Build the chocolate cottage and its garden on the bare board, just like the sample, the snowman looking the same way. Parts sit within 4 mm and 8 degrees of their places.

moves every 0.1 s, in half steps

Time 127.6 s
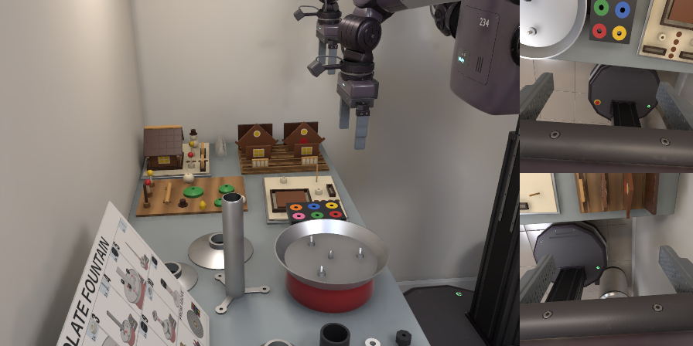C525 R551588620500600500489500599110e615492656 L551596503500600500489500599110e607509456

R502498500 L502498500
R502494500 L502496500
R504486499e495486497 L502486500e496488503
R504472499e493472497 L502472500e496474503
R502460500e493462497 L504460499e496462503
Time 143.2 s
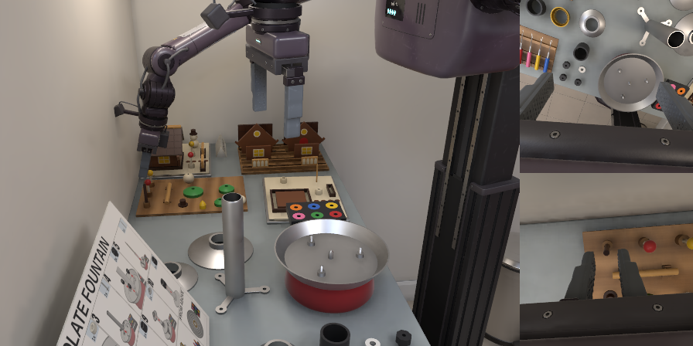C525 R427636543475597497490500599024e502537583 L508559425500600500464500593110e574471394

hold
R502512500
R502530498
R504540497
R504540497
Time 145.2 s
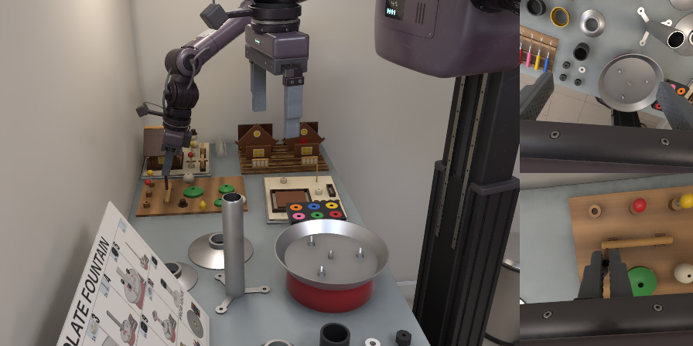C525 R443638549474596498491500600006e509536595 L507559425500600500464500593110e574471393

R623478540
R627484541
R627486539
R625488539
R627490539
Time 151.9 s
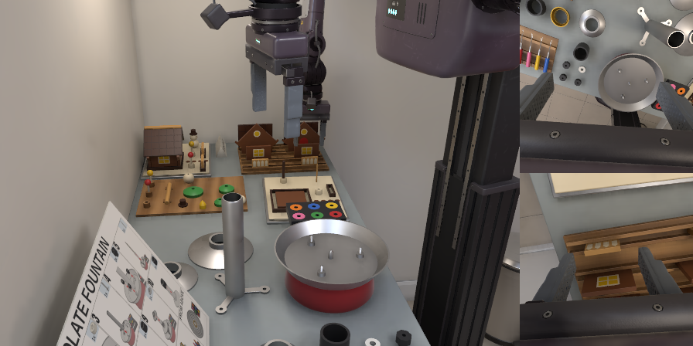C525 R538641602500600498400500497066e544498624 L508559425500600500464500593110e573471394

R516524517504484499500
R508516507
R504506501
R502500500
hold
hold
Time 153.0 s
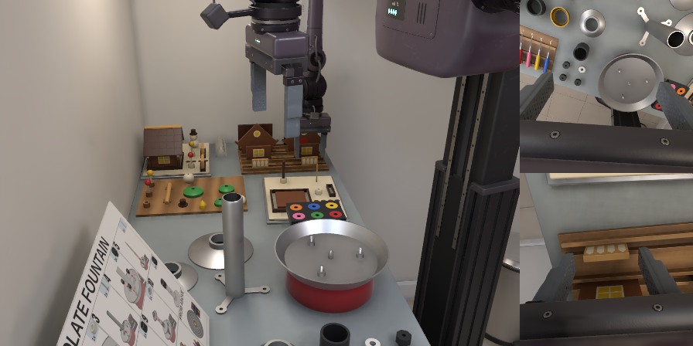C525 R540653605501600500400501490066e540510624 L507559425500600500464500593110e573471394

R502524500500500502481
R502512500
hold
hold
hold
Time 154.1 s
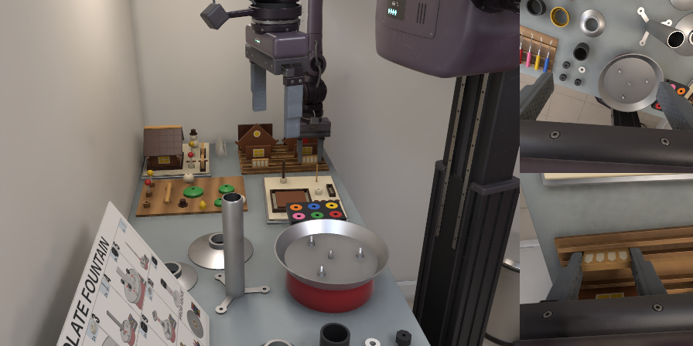C525 R540655605500600500400500490049e539512624 L507559425500600500464500593110e573471394

R505458487500516500500
R508446472500534498500
R514444450499562496500
R520450430499584494500
R522458418496594493500
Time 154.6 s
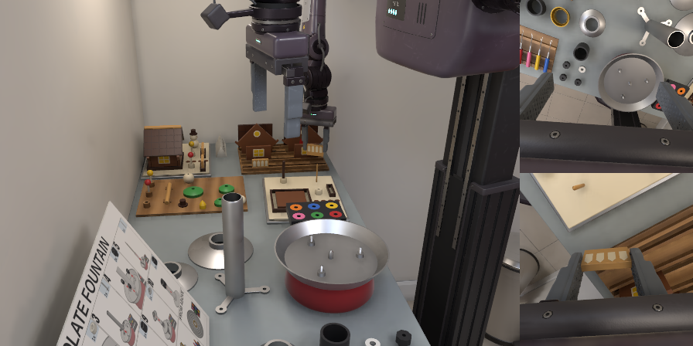C525 R543641592503600498410504542049e542502624 L508559425500600500464500593110e573471394

R522468412494596493500
R524478409495596495500
R524488409495596495500
R521504412493592497500
R518520419493584497500
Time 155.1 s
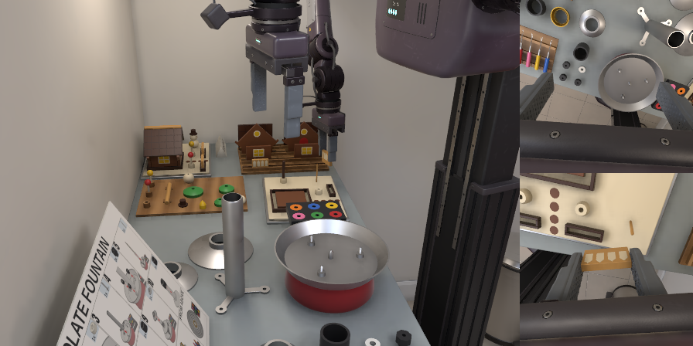C525 R549638568502599490476510597049e541507624 L508559425500600500464500593110e573471394

R515536436494556499500
R512544459498526500500
R508538478500510500500
R504526491
R504512499
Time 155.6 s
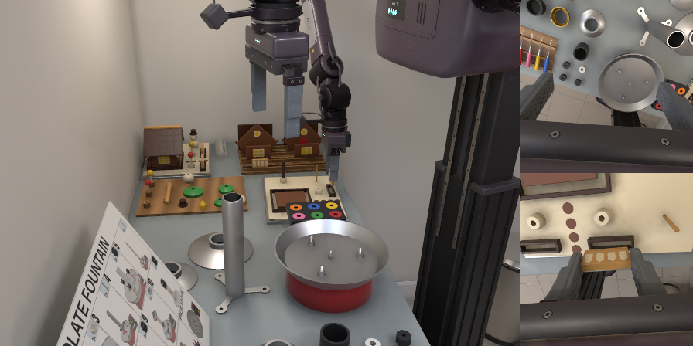C525 R551648560500599488496512599049e537523621 L507559425500600500464500593110e573471394

hold
hold
hold
R500506500
R500512500
R502514500500498498500
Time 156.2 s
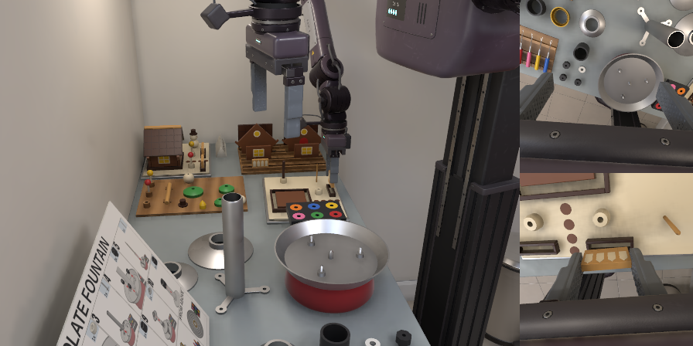C525 R551649560500599488496512599049e536524621 L508559425500600500464500593110e573471394

R504512499
R504508499
R504508499e491506496
R502508500
R500506502
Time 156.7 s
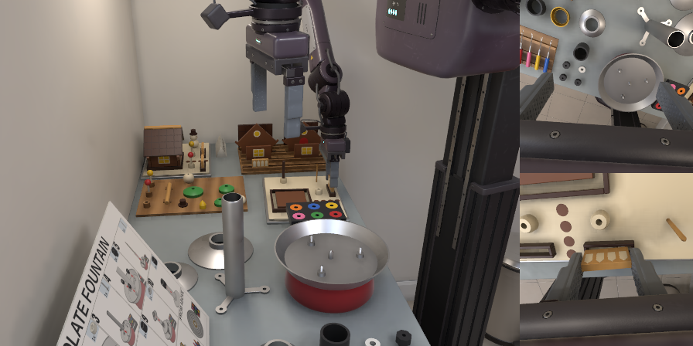C525 R551652560501599488495512599049e535526620 L508559425500600500464500593110e573471394

R503504504
R503502504502500500500
R503502504508500500500
R502502500515500501500
R504502497516500501500
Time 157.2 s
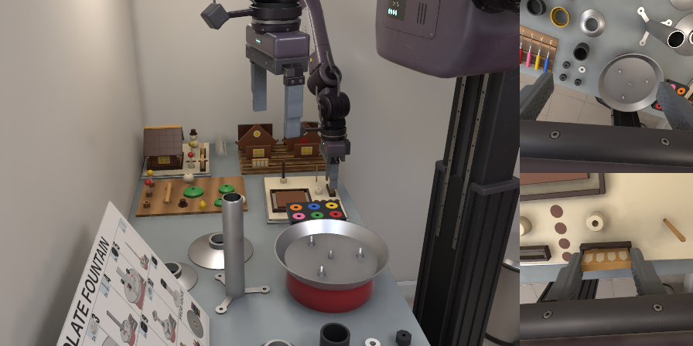C525 R551653561501600494495506600049e534529619 L508559425500600500464500593110e573471394

R501502496513500501500
R501500496506500501500
hold
hold
hold
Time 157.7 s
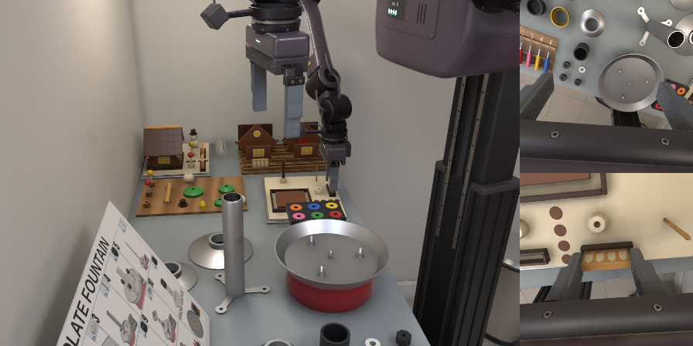C525 R551653560501600500495501600049e533532617 L508559425500600500464500593110e573471394

R502506500
R502510500
hold
hold
R502500500500500500516
hold
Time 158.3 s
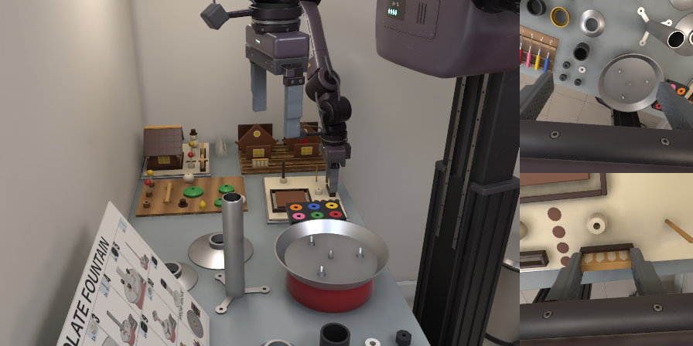C525 R551655560501600500495500600049e533533617 L508559425500600500464500593110e573471394

hold
hold
R504498499
R504488499
R502472500
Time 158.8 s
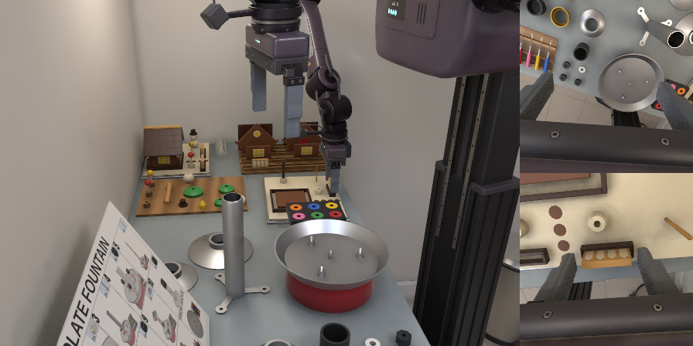C525 R551654560501600499495501600065e533532617 L508559425500600500464500593110e573471394

R498452502
R493438508500494500500
R474438524500466502500
R454446542500436502500
R437460558500418500500
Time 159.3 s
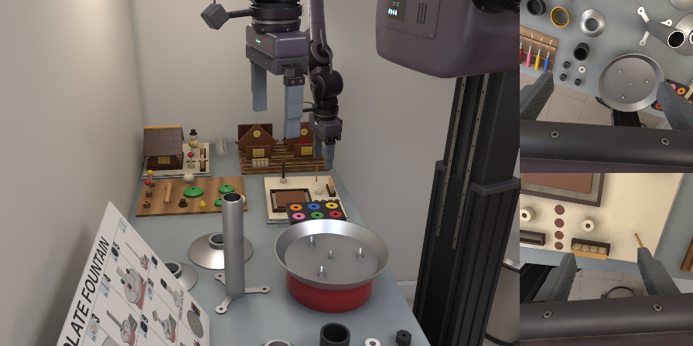C525 R543638567500600500463501593065e537516623 L508559425500600500464500593110e573471394

R424474567500412500500
R419488572500410500500
R417496572500408502500
R417502572500408502500
R419508572500410502500
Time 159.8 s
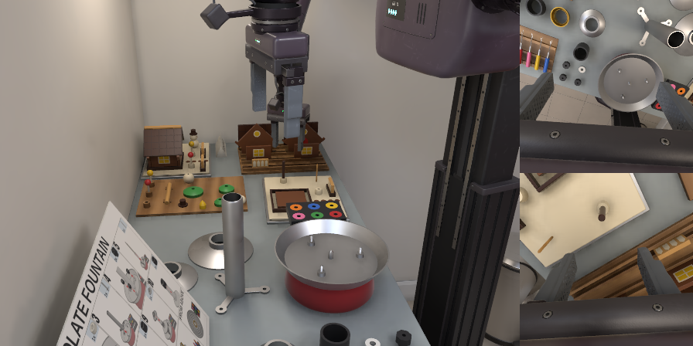C525 R519636586500600500405500532065e542505624 L507559425500600500464500593110e573471394

R424516567500416502500
R431522561500430500500
R443526549500458500500
R458526535
R476524521
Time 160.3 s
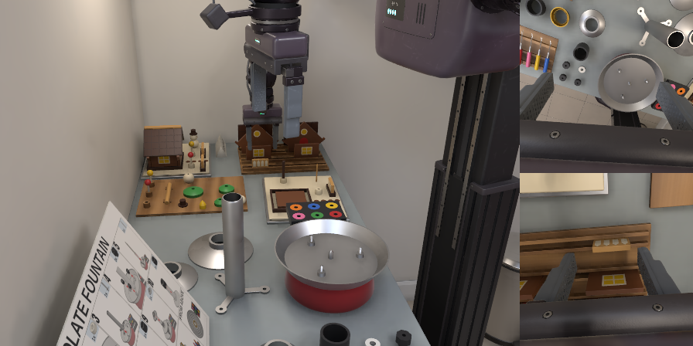C525 R503643600501600499401501490065e539510623 L507559425500600500464500593110e574471394

R492518510
R500508502
hold
hold
hold
R502514500
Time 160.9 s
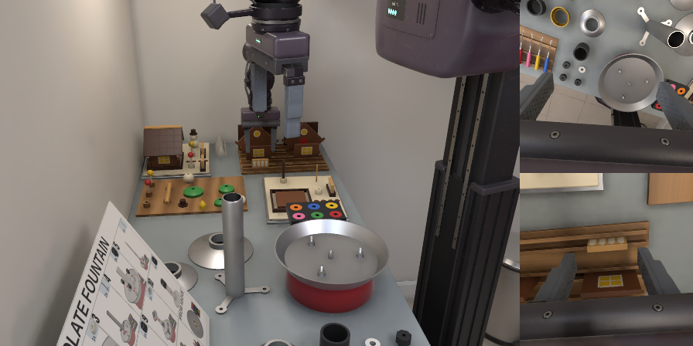C525 R502645601500600500401500490065e538512623 L508559425500600500464500593110e574471394

R500528500
R502536498
R502538500
R502534500
R502524498500500502482
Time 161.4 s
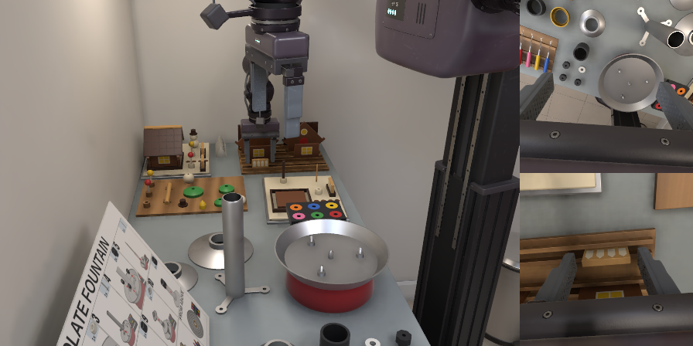C525 R502655601500600500401500490065e534520621 L507559425500600500464500593110e574471394

R504510499
hold
R502498500
hold
hold
R502496500
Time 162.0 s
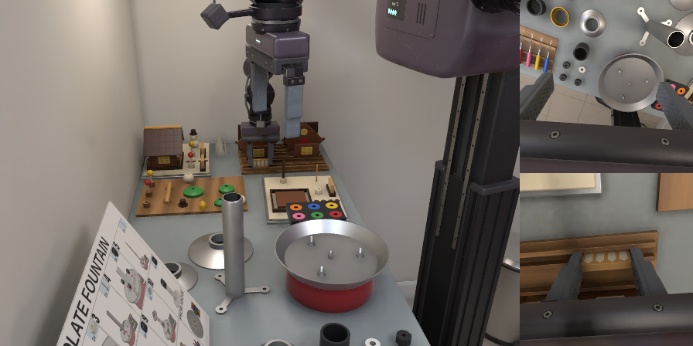C525 R502656601500600500401500490049e534521621 L508559425500600500464500593110e574471394

R502486500
R502472498
R507452492500506500500
R516434480500518498500
R534426456501540496500
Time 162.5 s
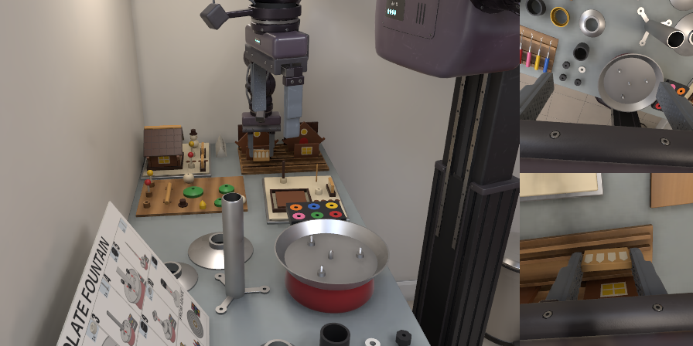C525 R503647599500600500400500496049e537513623 L507559425500600500464500593110e574471394

R553430432501560496500
R566444415499572496500
R573458407497574495500
R574472403497574495500
R575484401495576495500
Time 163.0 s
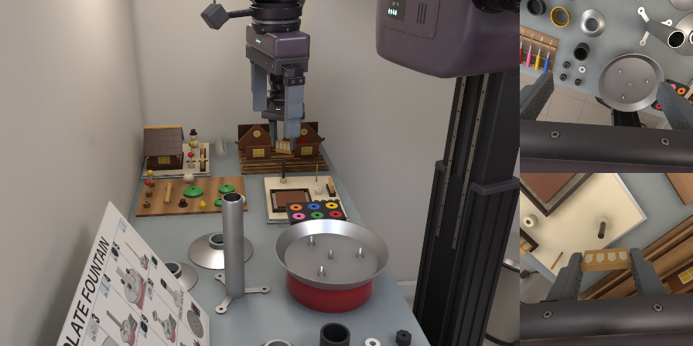C525 R521633576504600497418504557049e540507624 L508559425500600500464500593110e573471394

R577496400495576495500
R575502401495574495500
R575510399493574497500
R573518401493572497500e466574476
R569530408496560499500
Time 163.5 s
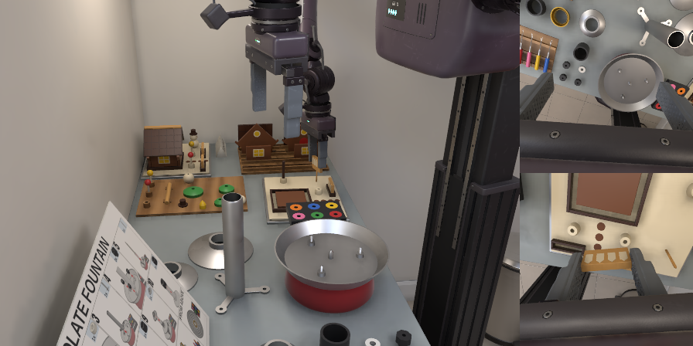C525 R542635549503599489475511596049e534521620 L508559425500600500464500593110e573471394

R557540419498544500500
R547546441498524500500
R531546461
R518536480
R507524494
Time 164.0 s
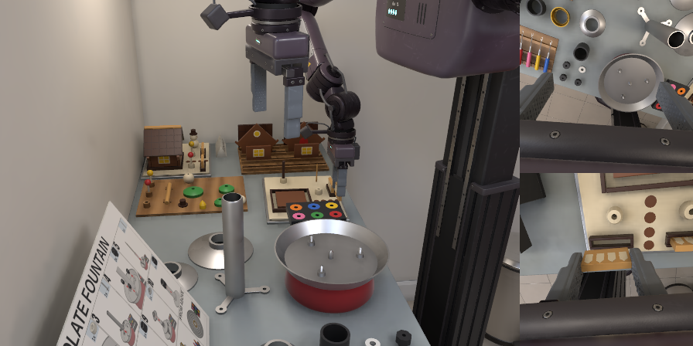C525 R552646535500599488495512599049e529541611 L508559425500600500464500593110e573471394

R504512499
hold
hold
hold
R500506502500500498500
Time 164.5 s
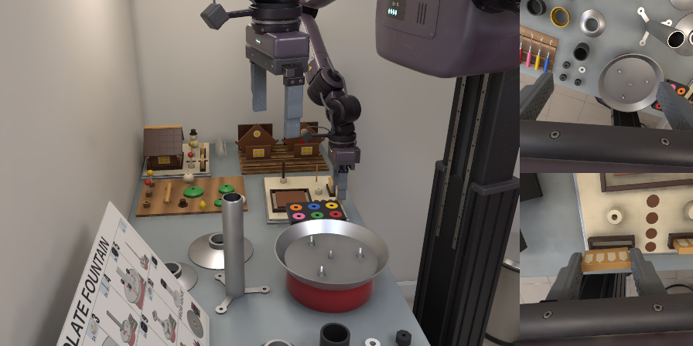C525 R552648535500599488495512599049e529542611 L508559425500600500464500593110e573471394

R500512502
R500512500
R502512502
R502510502
R502508500
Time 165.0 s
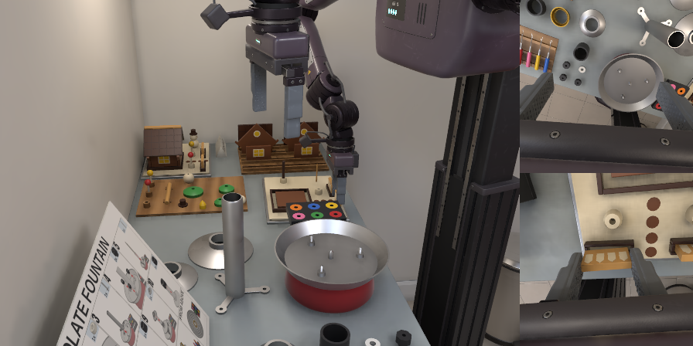C525 R552651535501599488495512599049e529543610 L508559425500600500464500593110e573471394

R502508502
R502506502
R503504504
R503502505502498500500
R505502505510498498500
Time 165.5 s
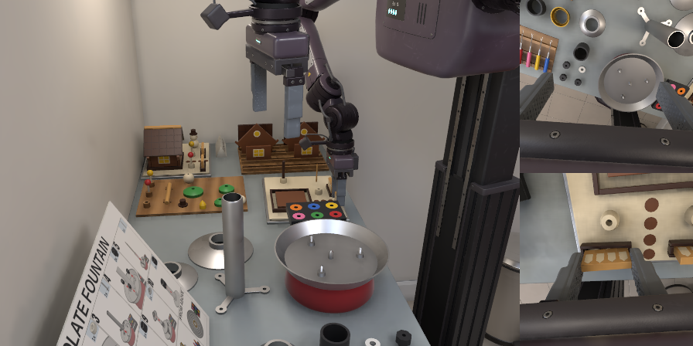C525 R552653536502599489495511599049e529544610 L508559425500600500464500593110e573471394

R502502500514500499500
R501504496515500501500
R501502496513500501500
R502500498508500500500
hold
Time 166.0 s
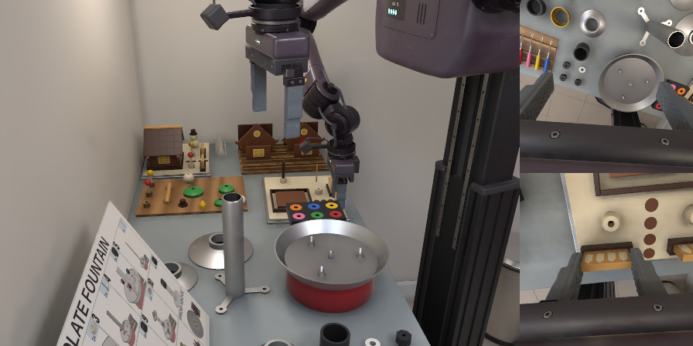C525 R552653535501600500495500600049e528550604 L508559425500600500464500593110e573471394

hold
hold
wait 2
R502502502
hold
hold
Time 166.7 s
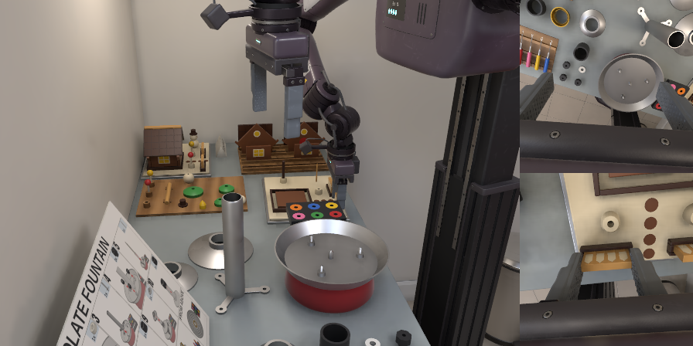C525 R552654535501600500495500600049e528551604 L508559425500600500464500593110e573471394

hold
R502504500
R502510500
hold
hold
R502502500500500502516
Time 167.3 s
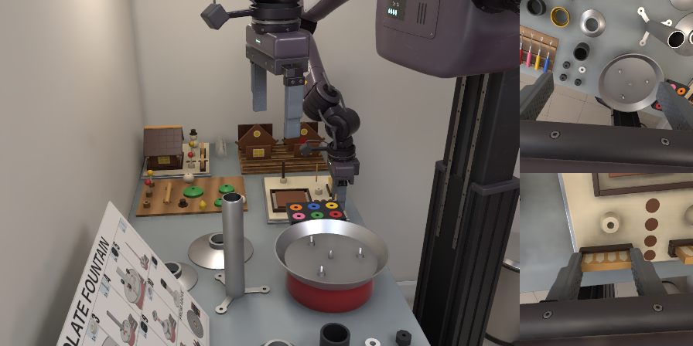C525 R552655535501600500495500600049e528551604 L508559425500600500464500593110e573471394

hold
hold
hold
hold
hold
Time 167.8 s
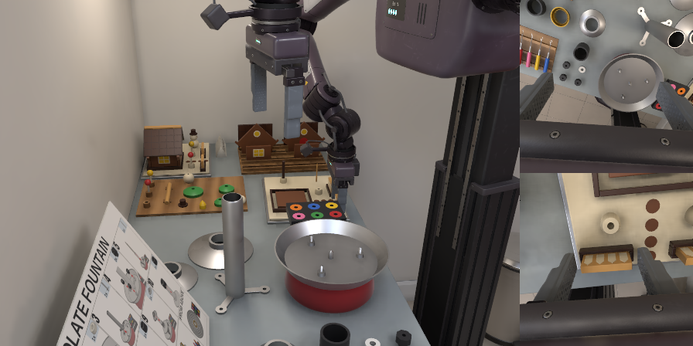C525 R552655535501600500495500600065e528551604 L508559425500600500464500593110e573471394

R502496500
R502484500
R500472502
R496462503e491484506
R490458502500500500469
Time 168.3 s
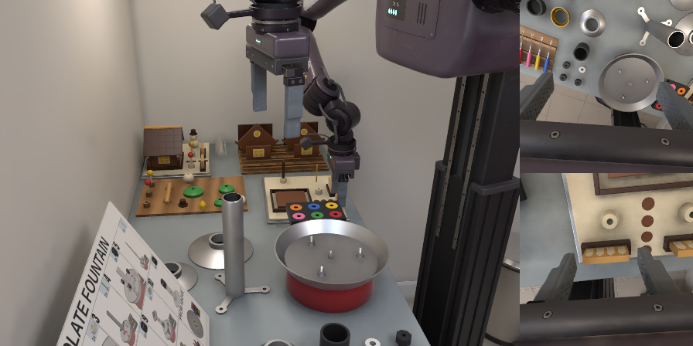C525 R552650535501600500495500600065e527549605 L508559425500600500464500593110e573471394

R465464507
R437474513500500502500
R410478519499500506500
R388480523500500508500
R379482525500498510500
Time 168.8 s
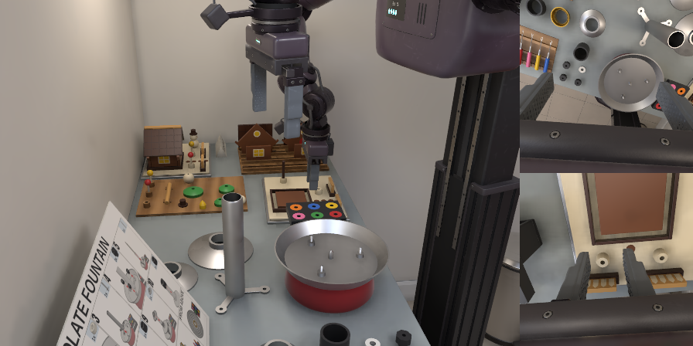C525 R532642539497600500494500600034e525540609 L508559425500600500464500593110e573471394

R378484523500498510500
R378484523500498510500
R378486523500498510500e485476499
R377488526500498510500
R376490524500498510500
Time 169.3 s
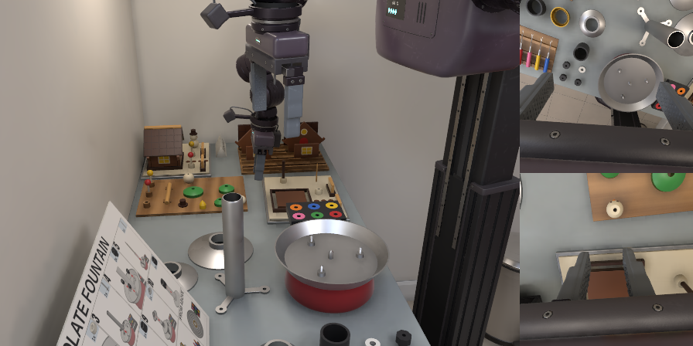C525 R497638545488599499492500600034e522533610 L507558425500600500464500593110e573471394

R378492523500498510500
R378490523498498511500
R378492523498500511500
R378494523500500510500
R380496523500498510500
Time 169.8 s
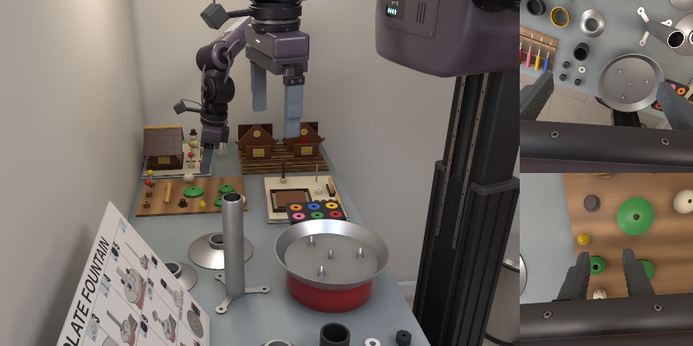C525 R466637551480598498491500600034e518534606 L508559425500600500464500593110e574471394

R380496523500498510500e465514460
R384500522e459512449
R394504520499500504500e457516441
R414508518e459514439
R435512513e467516441
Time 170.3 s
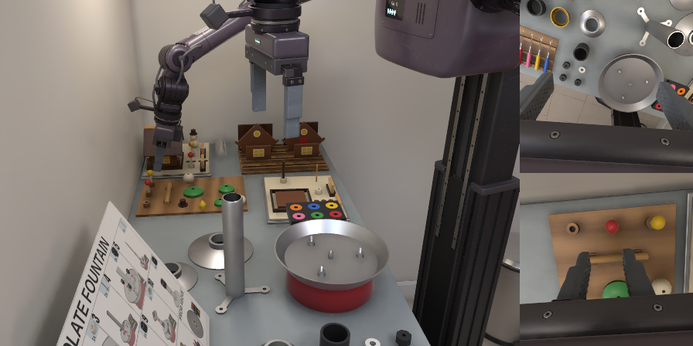C525 R432638557475597497490501600034e508537593 L507559425500600500464500593110e574471394

R459512509
R483512506
R496504501
R502500500
R502498500
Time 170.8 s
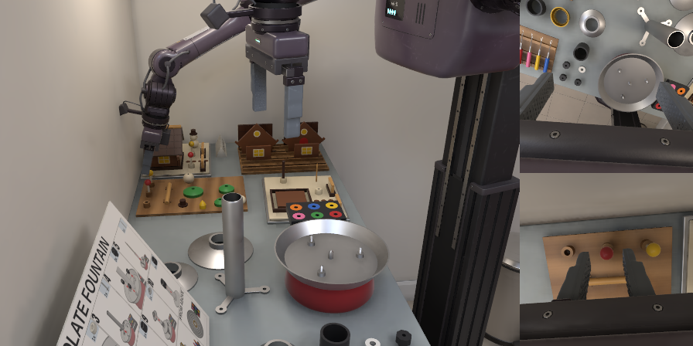C525 R425641558474597497490500600034e505540587 L508559425500600500464500593110e574471394

hold
R504500499
R504512499
R504524499
R504532499
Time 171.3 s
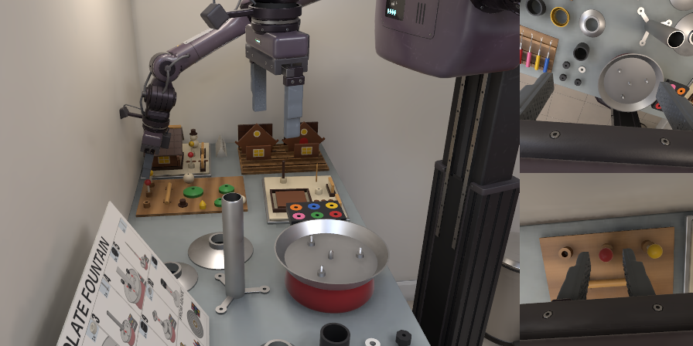C525 R425644558474597497490500600034e505541585 L508559425500600500464500593110e574471394

R502536500
R504532497
R504522499500500502479
R504510499
R504500499500500500500
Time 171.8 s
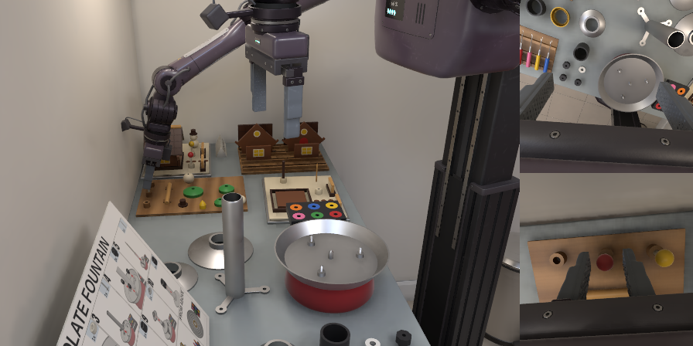C525 R425652558474596497490500600034e505545580 L507559425500600500464500593110e574471394

R504496499
hold
hold
R504494499
R504484499500500500495
R504472499
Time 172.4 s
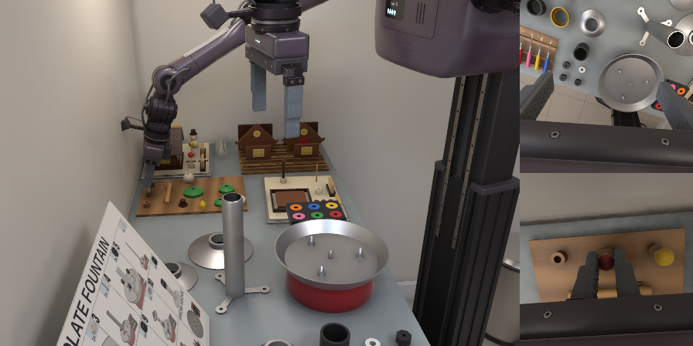C525 R425651558474597497490500600016e505545581 L507559425500600500464500593110e574471394

R516466497
R531466493
R561470489
R590474483e532478565
R610478477
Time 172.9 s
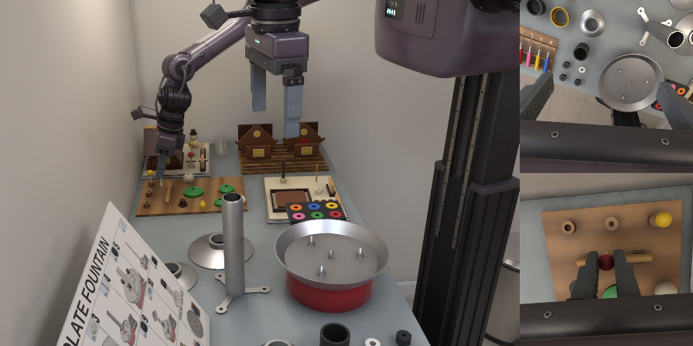C525 R437643556474596497490500600016e511539595 L507559425500600500464500593110e574471394

R621482475
R627484472
R627488472
R625490474
R625492474
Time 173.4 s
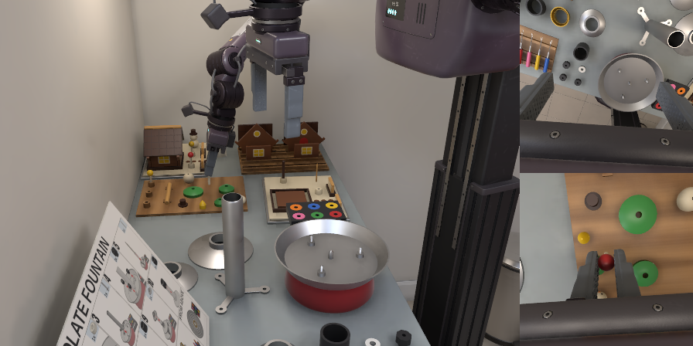C525 R471639550474596497490500600016e522533610 L508559425500600500464500593110e574471394

R627494474
R625494472e513490512
R625496474e511498506
R623496474e513506505
R625500474
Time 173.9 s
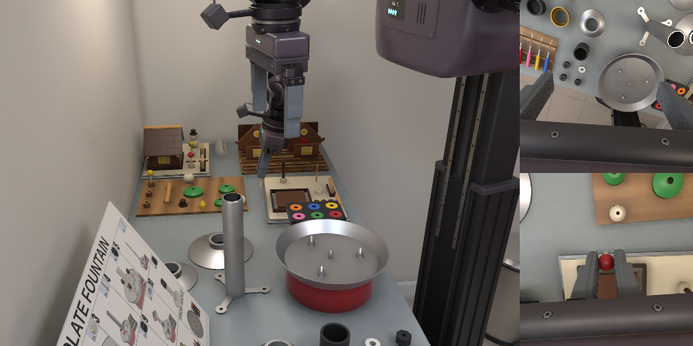C525 R505638543474597497490500600016e527532614 L508559425500600500464500593110e573471394

R623502474
R619506475
R610508477
R592512481e497532484
R572514485e485534475
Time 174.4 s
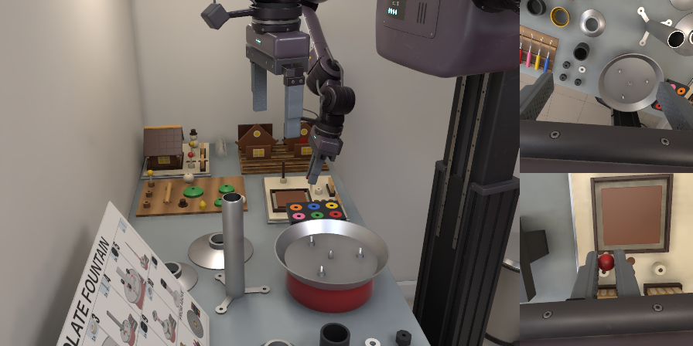C525 R536640538475597497490500600016e529539613 L508559425500600500464500593110e573471394

R545516491
R526516497
R512510500
hold
hold
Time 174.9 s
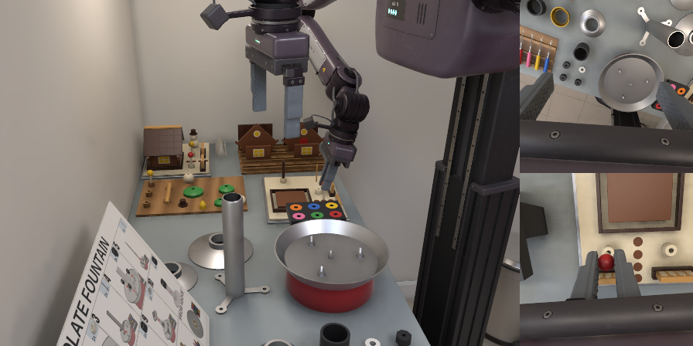C525 R542643536474597497490500600016e527543608 L508559425500600500464500593110e573471394

hold
hold
R504506501502500500500
R505512503504500501500
R505514503504500501500
R504512501
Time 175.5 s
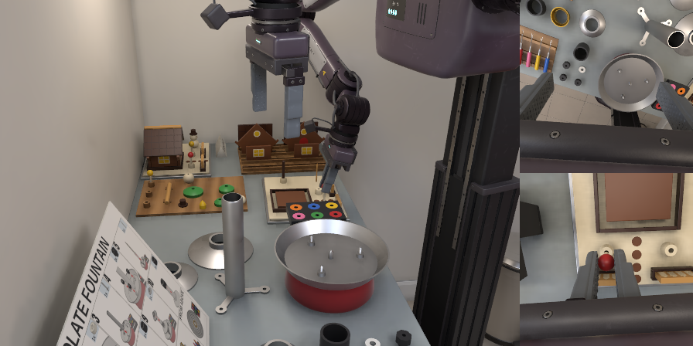C525 R543645537474597499490498600016e527545607 L508559425500600500464500593110e573471394

R504508501
R504506501
R504508501
R504508501
hold
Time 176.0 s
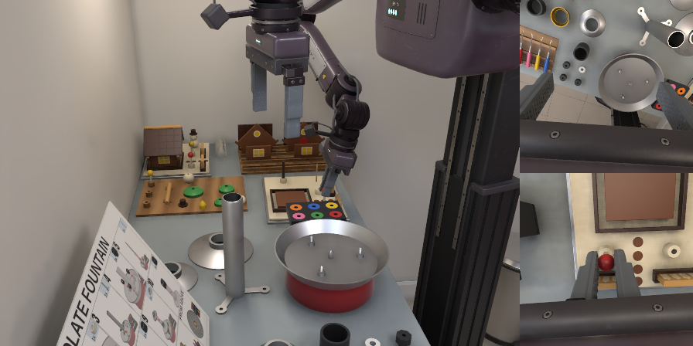C525 R543648537474597500490498600016e527547607 L508559425500600500464500593110e573471394

hold
hold
R502506500
R502512500
R504512499
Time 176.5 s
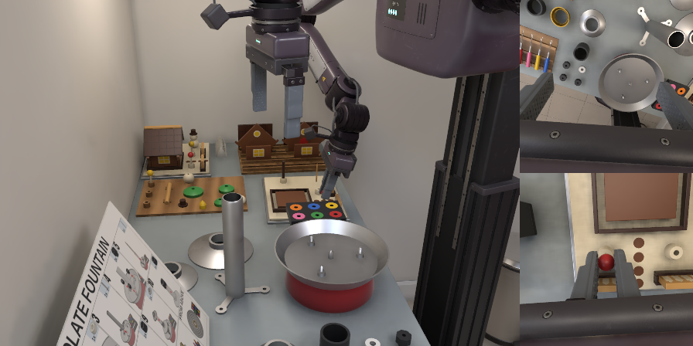C525 R543650537474597500490498599016e527547606 L508559425500600500464500593110e573471394

R504508499
hold
R502500502
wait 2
R502500502502500500513
hold
